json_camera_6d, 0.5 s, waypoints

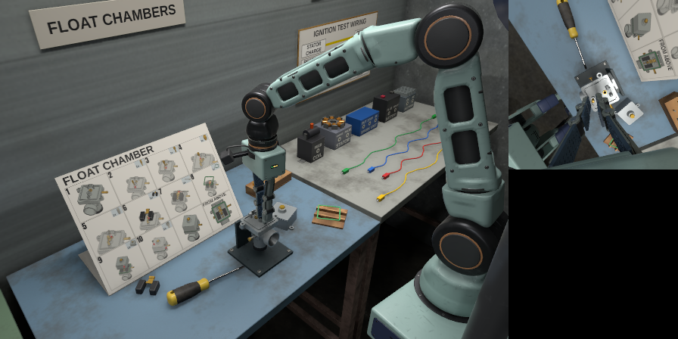R 24 103 934, 3 86 52, -49 -44 75, 15. Base. Camera 719, -3 -86 -52
{"arm": {"position": [0.024, 0.103, 0.934], "rotation": [-0.869, 0.278, -0.409, -0.493, -0.437, 0.752], "gripper": 0.015}, "base": [0.000, 0.000, 0.000]}

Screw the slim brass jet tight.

{"arm": {"position": [0.025, 0.103, 0.934], "rotation": [0.099, 0.513, -0.853, -0.995, 0.080, -0.068], "gripper": 0.015}, "base": [0.000, 0.000, 0.000]}
